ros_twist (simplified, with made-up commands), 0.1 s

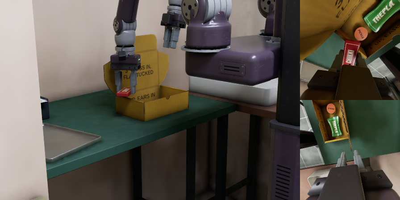R 520 -172 226, 1 24 -97, 100 -3 0, 26. L 448 131 107, 0 1 -100, -86 -51 0, 41. Base. Camera -617 1068 443, 69 -68 -26, -71 -71 -1

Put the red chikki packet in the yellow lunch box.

right_twist: {linear: {x: 0.000, y: 0.000, z: 0.000}, angular: {x: 0.00, y: 0.00, z: 0.00}}
right_gripper: {position: 0.026}
left_twist: {linear: {x: 0.000, y: -0.233, z: 0.000}, angular: {x: -0.01, y: 0.00, z: -0.81}}
left_gripper: {position: 0.040}
cmd_vel: {linear: {x: 0.000, y: 0.000}, angular: {z: 0.00}}
